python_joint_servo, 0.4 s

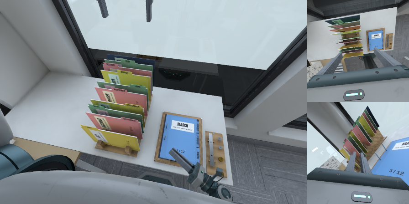R joints -34 17 -12 113 114 -42 117, 309 -45 151, 53 85 2, 56 -34 -75, 17. L joints 132 35 -104 98 125 -97 61, 538 182 657, 0 0 -100, 0 -100 0, 128. Torso joints 871. Base. Head 12 54. Camera 124 15 818, 57 12 -81, 20 -98 0
right.servo_j([-0.598, 0.293, -0.207, 1.977, 1.994, -0.739, 2.037])
right.gripper.move(0.017)
left.servo_j([2.299, 0.611, -1.809, 1.709, 2.178, -1.688, 1.064])
left.gripper.move(0.128)
torso.move(0.871)
base.move(0.000, 0.000, 0.000)
head.move(0.202, 0.951)

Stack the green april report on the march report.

right.servo_j([-0.377, 0.400, -0.353, 1.998, 1.760, -0.751, 2.129])
right.gripper.move(0.020)
left.servo_j([2.299, 0.611, -1.809, 1.710, 2.178, -1.688, 1.065])
